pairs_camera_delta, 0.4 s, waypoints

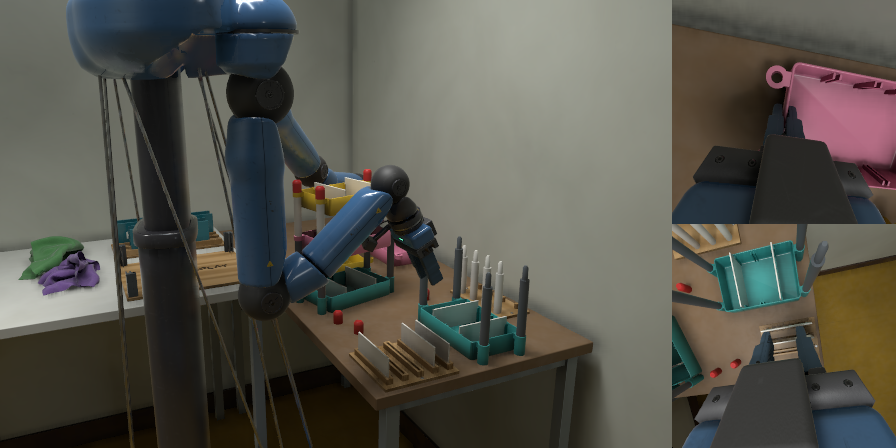R 196 105 1257, 41 81 41, 41 24 -88, 34. L 154 54 2093, 38 84 40, 40 24 -88, 8. Base. Camera 636, -1 -96 -27

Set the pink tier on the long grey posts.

R: position x=+0 y=+0 z=+0 | L: position x=+0 y=-6 z=-2 grip=-7 | base forward=+0 left=+0 turn_left=+0.0
